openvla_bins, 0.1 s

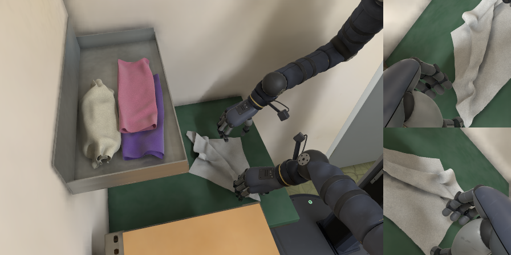R 147 27 987, -4 62 78, -94 24 -24, 49, tips 15 15 124, 21 78 126, 4 79 125, -13 80 121, -27 81 109. L 180 184 850, -3 64 77, 98 18 -11, 45, tips 15 -17 125, 21 -78 125, 4 -78 126, -13 -77 122, -28 -79 110. Camera 818, -1 -64 -76

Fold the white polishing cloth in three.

127 130 130 128 127 127 121 128 128 128 128 128 128 128 127 128 128 128 128 128 128 128 127 130 131 128 130 129 94 128 122 126 128 132 128 128 130 128 128 129 128 128 129 128
